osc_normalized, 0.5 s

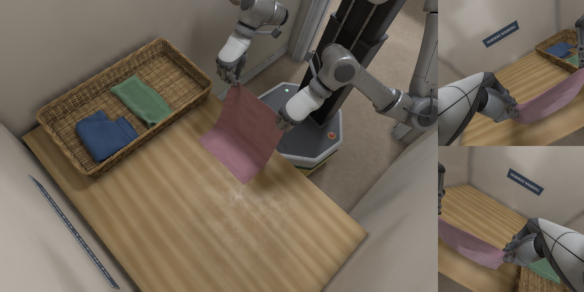R 598 17 254, -2 14 -99, 99 13 0, 0, tips 17 42 136, 27 54 136, 6 51 135, -11 51 132. L 571 221 254, 2 -14 -99, -99 -13 -1, 0, tips 17 -40 136, 24 -54 136, 6 -52 136, -11 -51 131. Base. Camera 1070 496 1089, -31 -34 -89, -80 60 6

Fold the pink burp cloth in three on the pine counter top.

[0.000, -0.002, -0.006, 0.000, 0.000, 0.000, 0.99, 0.000, 0.000, 0.000, 0.000, 0.000, 0.000, 0.000, 0.000, 0.000, 0.000, 0.000, 0.000, -0.004, 0.000, -0.004, 0.001, 0.008, 0.001, 1.00, 0.000, 0.000, 0.000, 0.000, 0.000, 0.000, 0.000, 0.000, 0.000, 0.000, 0.000, 0.000, 0.000, 0.000, 0.000]
